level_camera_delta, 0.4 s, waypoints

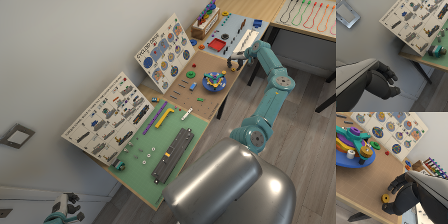R 314 885 779, 1 100 -1, -74 1 68, 36, tips 14 21 125, 24 72 125, 6 72 125. L -496 772 2, 0 100 0, 63 -1 -78, 16, tips 15 -31 125, 24 -63 126, 7 -63 126. Base. Camera 916, -11 87 47, 99 13 0

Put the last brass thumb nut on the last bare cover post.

R499516499501500500500t500500500i500500500m500500500 L499500500t500501500i500500500m500500500 B500500500
